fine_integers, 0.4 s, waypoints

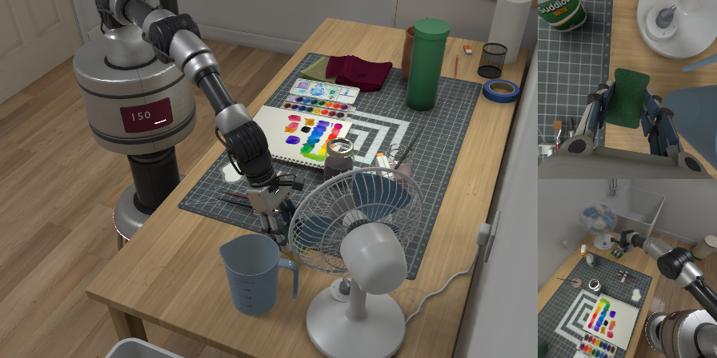R 740 215 78, 27 25 -93, 59 -81 -5, 53. Camera 1621 -114 1032, -73 24 -64, 34 94 -4
74042,21543,7756,-28039,-8983,-4994,5300

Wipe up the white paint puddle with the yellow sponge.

72381,21531,8496,-27473,-8904,-4727,4429
